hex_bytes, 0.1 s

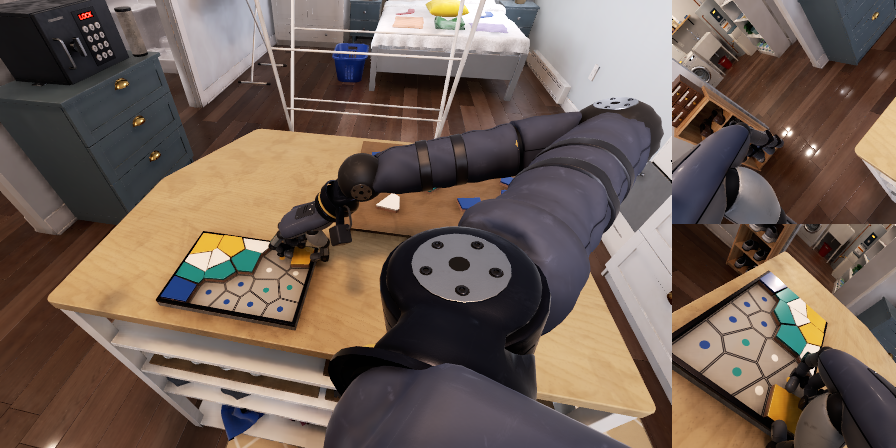R -67 478 392, 0 100 0, -99 0 14, 20, tips 16 22 107, 17 69 108, 6 45 66, -10 42 58, -22 41 53. L -486 263 196, -1 100 0, 88 1 -48, 96, tips 15 12 123, 21 -106 124, 4 -106 125, -13 -107 122, -28 -104 102. Base. Head -61 44. Camera 496, 0 70 72, 100 0 0

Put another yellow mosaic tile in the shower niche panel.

800800800800800800CDE8027EC8087FF820807800800800800800800800800800800800800800800800000800800800800800800800800800800800800800800800800800800800800
